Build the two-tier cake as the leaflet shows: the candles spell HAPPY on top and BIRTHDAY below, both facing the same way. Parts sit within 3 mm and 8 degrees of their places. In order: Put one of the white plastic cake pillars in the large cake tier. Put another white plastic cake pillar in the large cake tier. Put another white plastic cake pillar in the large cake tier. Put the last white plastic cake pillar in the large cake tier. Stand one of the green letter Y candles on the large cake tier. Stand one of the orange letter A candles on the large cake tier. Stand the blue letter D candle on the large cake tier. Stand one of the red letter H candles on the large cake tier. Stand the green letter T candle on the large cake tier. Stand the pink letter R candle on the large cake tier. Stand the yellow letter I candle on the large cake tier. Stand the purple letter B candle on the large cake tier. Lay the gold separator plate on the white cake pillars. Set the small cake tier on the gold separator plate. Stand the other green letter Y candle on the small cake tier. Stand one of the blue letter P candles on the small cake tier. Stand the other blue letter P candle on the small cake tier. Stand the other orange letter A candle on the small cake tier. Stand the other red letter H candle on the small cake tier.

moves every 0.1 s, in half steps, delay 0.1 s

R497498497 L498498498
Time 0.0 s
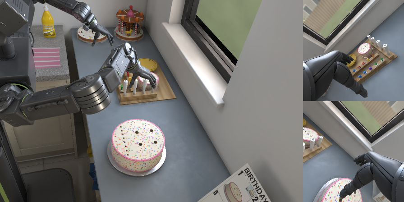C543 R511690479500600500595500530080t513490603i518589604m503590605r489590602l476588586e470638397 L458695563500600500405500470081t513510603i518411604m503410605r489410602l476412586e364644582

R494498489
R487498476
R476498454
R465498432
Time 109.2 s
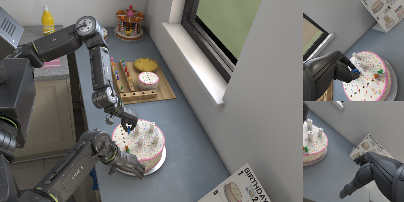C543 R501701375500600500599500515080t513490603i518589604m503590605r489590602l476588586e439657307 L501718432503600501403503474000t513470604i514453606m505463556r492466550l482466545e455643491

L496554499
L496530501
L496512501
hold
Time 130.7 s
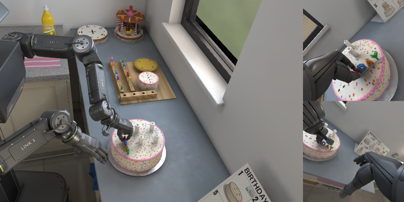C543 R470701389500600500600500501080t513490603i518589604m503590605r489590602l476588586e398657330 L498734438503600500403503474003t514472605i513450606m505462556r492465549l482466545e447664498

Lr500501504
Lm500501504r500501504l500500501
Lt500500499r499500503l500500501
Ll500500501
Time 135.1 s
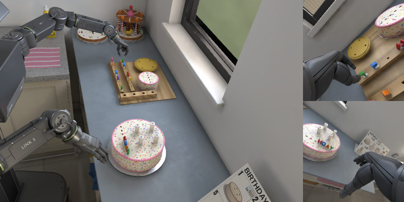C543 R470701390500600500600500501080t513490603i518589604m503590605r489590602l476588586e398657330 L483740614500600500404500471010t513477604i512444606m506464562r491466556l482467550e396674578

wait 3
L497498497
L497498495
L499496494
L499496494
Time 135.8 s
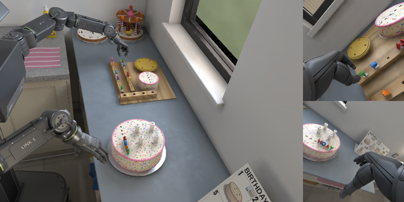C543 R470701390500600500600500501080t513490603i518589604m503590605r489590602l476588586e398657330 L483740613500600500404500471010t513477604i512444606m506464562r491466556l482467550e396674579

hold
hold
hold
L500514498i500503499
L502532498500498500500t500496499i501507498m500500499r500500499l500500499
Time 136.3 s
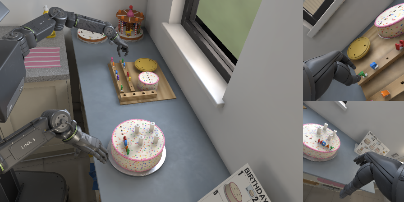C543 R470701390500600500600500501080t513490603i518589604m503590605r489590602l476588586e398657330 L483740613500600500404500471010t513477604i512444606m506464562r491466556l482467550e396674578

L502548498t499499501i500503500m500499500r501500500l501500500
L500554498t500499500i501502500r500500499l501500500
L500542498t500496499i500504499m500500498r500500498l500500499
L498526498t500497500i500504500m500500501r499500500l500500501
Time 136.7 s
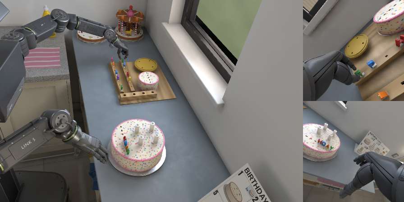C543 R470701390500600500600500501080t513490603i518589604m503590605r489590602l476588586e398657330 L484748613500600500404499471007t513475604i513448605m506463562r492466555l483467550e399677577

Lt500497500r500500501l500500501
Lt500498501i500502501l500500501
Lt500497500i501504500
Lt500496500i501505500
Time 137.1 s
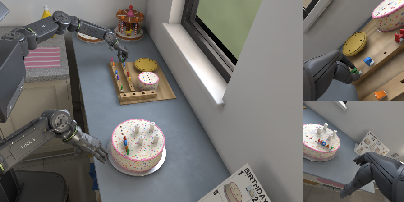C543 R470701390500600500600500501080t513490603i518589604m503590605r489590602l476588586e398657330 L484750613500600500404500471002t513472604i513452606m506463563r492466556l482467550e399678577

Li500502500
Lt500496499i500505498m500500499r500500499l500500499
Lt500495498i501507497m500500497r500500497l500500498
Lt500493498i501508497
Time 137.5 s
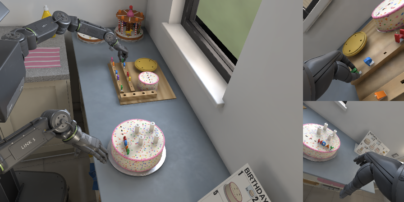C543 R470701390500600500600500501080t513490603i518589604m503590605r489590602l476588586e398657330 L484750613500600500404500471000t513470605i513453606m506463562r492466555l482467550e399678577

Li501507498m500500497l501500498
Lt501492498m500500497r500500498l501500498
Lt501493498r500500498
hold
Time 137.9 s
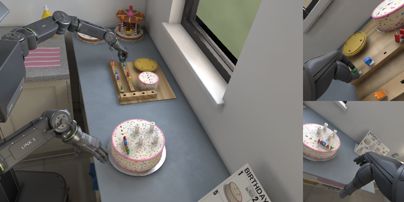C543 R470701390500600500600500501080t513490603i518589604m503590605r489590602l476588586e398657330 L484750613500600500404500471000t513470604i513453606m506463558r492466552l483467547e399678577

Lm500500498r500499498l500499499
hold
L498490498
L498472498
L499448494
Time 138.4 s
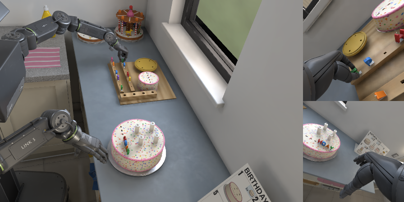C543 R470701390500600500600500501080t513490603i518589604m503590605r489590602l476588586e398657330 L484750613500600500404500471000t513470604i513453606m506463556r492465550l482466546e399678577

L498426490
L499418467
L503424430
L506440394502500498500
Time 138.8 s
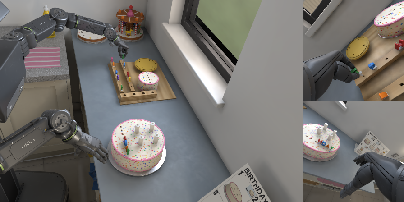C543 R470701390500600500600500501080t513490603i518589604m503590605r489590602l476588586e398657330 L484739610500600500404500471000t513470604i513453606m506463556r492465550l482466546e394673579

L509460371
L511474361
L510484355500502498500
L509488353
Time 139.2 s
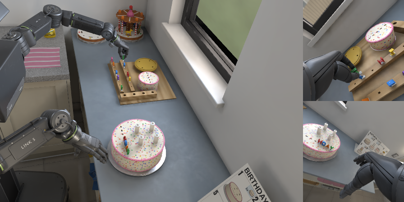C543 R470701390500600500600500501080t513490603i518589604m503590605r489590602l476588586e398657330 L486733590501600501404501470000t513470604i513453606m506463556r492465550l482466546e390672580

L509490353e523490493
L509490353e538484488
L510488355e550480483
L510490355
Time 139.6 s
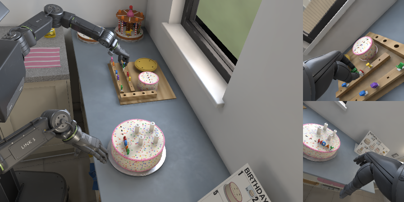C543 R470701390500600500600500501080t513490603i518589604m503590605r489590602l476588586e398657330 L488731566501600501404501471000t513470604i513453606m506463556r492465550l482466546e394670579

L510490355
L510490355500502498500
L508490355
L508488355e584480451
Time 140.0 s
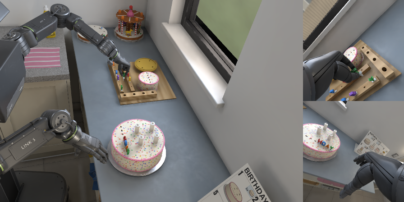C543 R470701390500600500600500501080t513490603i518589604m503590605r489590602l476588586e398657330 L490729542502600501404502472000t513470604i513453606m506463556r492465550l482466546e405668574

L508490355e586476445
L510490355e592478433
L510490355e592474423
L510490355e590478415
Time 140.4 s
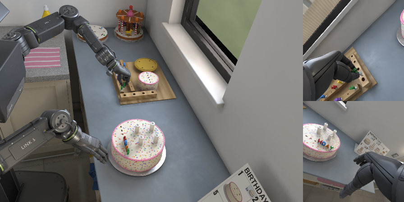C543 R470701390500600500600500501080t513490603i518589604m503590605r489590602l476588586e398657330 L491728518502600501404502472000t513470604i513453606m506463556r492465550l482466546e420664564

L508488355500502498500e585480408
L508488355e580482399
L508490355e574476390
L508490357e568464377
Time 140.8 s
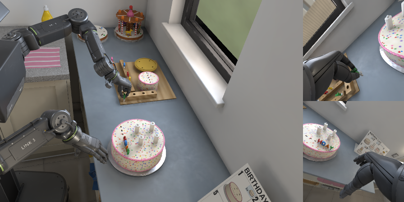C543 R470701390500600500600500501080t513490603i518589604m503590605r489590602l476588586e398657330 L493726494502600501404503472000t513470604i513453606m506463556r492465550l482466546e434660548

L510490357e557456367
L510488357e548460361
L510488357500502498500e538476363
L508488359e531496369
